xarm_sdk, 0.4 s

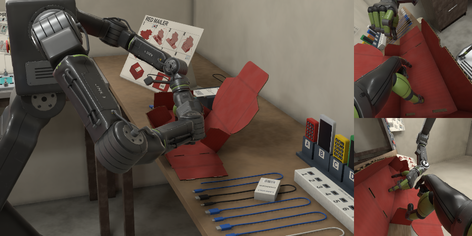R 436 -69 892, 59 53 -61, -22 83 51, 30, tips 16 16 107, 16 77 108, 6 44 74, -10 40 66, -21 39 59. L 435 53 814, 1 -1 -100, -8 100 -1, 66, tips 14 9 123, 14 -100 124, 7 -44 74, -10 -41 66, -22 -39 59. Base. Camera -50 -1481 1471, 27 90 -35, 96 -29 -1
right.set_servo_cartesian([436.4, -69.5, 892.2, 140.0, 37.3, 167.8])
right.set_gripper_position(263)
right.move_thumb(16.0, 15.8, 107.2)
right.move_index(15.9, 77.2, 107.9)
right.move_middle(6.5, 43.7, 74.2)
right.move_ring(-9.7, 39.8, 65.9)
right.move_little(-21.4, 39.1, 59.3)
left.set_servo_cartesian([435.0, 53.5, 814.1, -179.4, 0.4, -175.7])
left.set_gripper_position(582)
left.move_thumb(13.8, 9.1, 122.7)
left.move_index(14.4, -99.6, 124.4)
left.move_middle(6.6, -43.9, 73.8)
left.move_ring(-9.8, -40.8, 65.6)
left.move_little(-21.5, -38.7, 59.2)
base.move(0.0, 0.0, 0.0)

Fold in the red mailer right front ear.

right.set_servo_cartesian([414.3, -88.6, 898.2, 141.1, 32.1, 168.5])
right.set_gripper_position(313)
right.move_thumb(14.6, 12.1, 110.8)
right.move_index(14.7, 81.2, 111.7)
right.move_middle(6.5, 43.7, 74.3)
right.move_ring(-9.7, 39.7, 66.0)
right.move_little(-21.2, 39.1, 59.4)
left.set_servo_cartesian([432.6, 57.1, 801.9, -180.1, 0.0, -175.8])
left.set_gripper_position(445)
left.move_thumb(16.2, -2.3, 125.0)
left.move_index(15.3, -89.5, 126.4)
left.move_middle(6.6, -43.9, 73.9)
left.move_ring(-9.9, -40.8, 65.8)
left.move_little(-21.6, -39.6, 58.7)
base.move(0.0, -0.2, 0.0)
